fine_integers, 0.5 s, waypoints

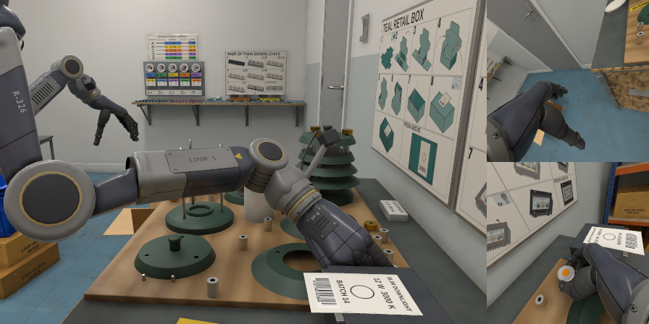R 520 -570 41, 62 -36 -69, -50 -86 0, 18, tips 15 25 124, 15 72 125, 6 43 69, -10 40 61, -21 39 55. L 436 274 118, 0 0 -100, -100 0 0, 96, tips 15 12 123, 21 -106 124, 4 -106 125, -13 -107 122, -28 -104 102. Base. Camera 68 -813 321, 60 76 -25, 79 -62 0
52020,-56993,4064,26206,-7039,11168,1751,1505,2493,12383,1528,7171,12510,629,4317,6879,-993,3996,6101,-2097,3927,5514,43598,27381,11785,22192,-22197,-44,9600,1501,1198,12309,2112,-10566,12423,400,-10620,12530,-1257,-10690,12154,-2817,-10436,10223,0,0,0

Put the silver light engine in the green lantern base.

50118,-50669,12013,27618,-4126,11960,269,2019,6714,10473,2218,2814,10491,630,4316,6343,-992,4092,5738,-2123,4054,5139,43575,27385,11819,22209,-22212,-16,9600,1501,1198,12309,2112,-10566,12423,400,-10620,12530,-1257,-10690,12154,-2817,-10436,10223,-16,-10,-1
